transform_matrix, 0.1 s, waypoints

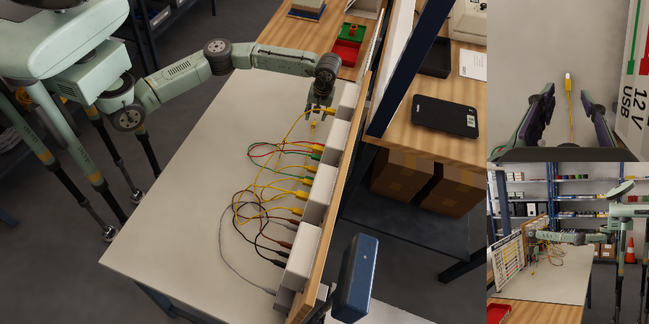R 791 363 874, -1 21 -98, 100 5 0, 46. Base. Camera 856 -513 1664, -23 56 -79, 92 38 0
matrix: -0.049 0.999 -0.012 0.791 0.977 0.051 0.206 0.363 0.207 -0.002 -0.978 0.874; gripper: 0.046
base: 0.000 0.000 0.000

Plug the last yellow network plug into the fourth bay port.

matrix: -0.071 0.997 -0.017 0.791 0.976 0.073 0.207 0.363 0.207 -0.002 -0.978 0.864
